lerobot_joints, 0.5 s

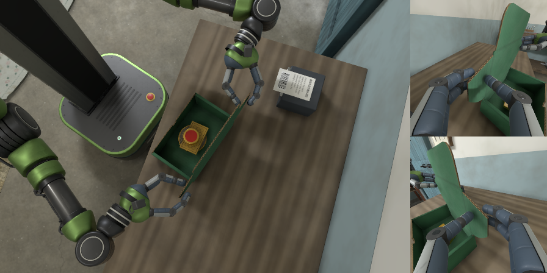R joints 17 17 75 79 -109 8, 631 -148 175, 61 75 -26, 78 -63 0, 17, tips 0 -18 146, 12 15 147, -12 18 147. L joints 16 16 76 79 -108 8, 630 143 174, 61 -75 -26, -78 -63 -1, 17, tips 0 19 146, 12 -16 147, -12 -16 147. Torso joints 664. Base. Camera 695 -127 929, -12 16 -98, 82 57 -1
{"right_j1.pos": 16.6, "right_j2.pos": 16.8, "right_j3.pos": 75.5, "right_j4.pos": 78.7, "right_j5.pos": -108.7, "right_j6.pos": 7.9, "right_grip.pos": 13, "right_thumb_x.pos": 0.0, "right_thumb_y.pos": -17.7, "right_thumb_z.pos": 145.6, "right_index_x.pos": 11.5, "right_index_y.pos": 15.1, "right_index_z.pos": 147.0, "right_middle_x.pos": -11.5, "right_middle_y.pos": 17.6, "right_middle_z.pos": 146.8, "left_j1.pos": 16.0, "left_j2.pos": 16.3, "left_j3.pos": 76.0, "left_j4.pos": 78.5, "left_j5.pos": -108.1, "left_j6.pos": 7.8, "left_grip.pos": 14, "left_thumb_x.pos": 0.0, "left_thumb_y.pos": 18.6, "left_thumb_z.pos": 145.6, "left_index_x.pos": 11.5, "left_index_y.pos": -15.7, "left_index_z.pos": 147.0, "left_middle_x.pos": -11.5, "left_middle_y.pos": -15.8, "left_middle_z.pos": 146.9, "t1.pos": 663.9, "forward.pos": 0.0, "left.pos": 0.0, "turn_left.pos": 0.0}

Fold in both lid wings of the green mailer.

{"right_j1.pos": 16.2, "right_j2.pos": 9.6, "right_j3.pos": 85.4, "right_j4.pos": 79.3, "right_j5.pos": -101.5, "right_j6.pos": 12.3, "right_grip.pos": 0, "right_thumb_x.pos": 0.0, "right_thumb_y.pos": -8.4, "right_thumb_z.pos": 145.6, "right_index_x.pos": 11.5, "right_index_y.pos": 4.1, "right_index_z.pos": 147.1, "right_middle_x.pos": -11.5, "right_middle_y.pos": 7.4, "right_middle_z.pos": 146.9, "left_j1.pos": 15.8, "left_j2.pos": 9.3, "left_j3.pos": 85.5, "left_j4.pos": 79.1, "left_j5.pos": -101.1, "left_j6.pos": 12.0, "left_grip.pos": 0, "left_thumb_x.pos": 0.0, "left_thumb_y.pos": 9.2, "left_thumb_z.pos": 145.6, "left_index_x.pos": 11.5, "left_index_y.pos": -4.7, "left_index_z.pos": 147.1, "left_middle_x.pos": -11.5, "left_middle_y.pos": -10.2, "left_middle_z.pos": 147.2, "t1.pos": 663.8, "forward.pos": 0.0, "left.pos": 0.1, "turn_left.pos": 0.0}
